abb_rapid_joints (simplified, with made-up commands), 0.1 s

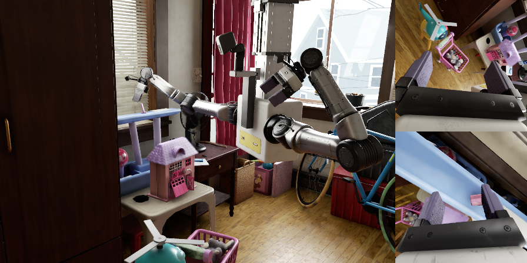R joints 84 69 -40 62 -117 105 0, 501 -704 1029, 36 -12 -93, -30 -95 0, 67. L joints 41 89 36 130 -54 99 52, 225 366 1174, 67 -36 -64, -21 -93 30, 94. Torso joints 375. Base. Camera 842 1353 1306, -33 -92 -23, -94 34 1
T_ROB_R: MoveAbsJ [84.3,69.4,-39.8,62.4,-117.2,105.2,0.1], v10, fine, tool0;
T_ROB_R: g_MoveTo 67.0;
T_ROB_L: MoveAbsJ [41.4,89.0,35.9,129.6,-54.4,98.8,52.4], v10, fine, tool0;
T_ROB_L: g_MoveTo 94.0;
Set_torso [375.1];
Set_base [0.0,0.0,0.0];

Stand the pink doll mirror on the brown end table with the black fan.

T_ROB_R: MoveAbsJ [81.0,72.5,-39.0,65.6,-114.3,104.3,1.1], v150, fine, tool0;
T_ROB_R: g_MoveTo 77.0;
Set_base [0.1,0.0,0.0];
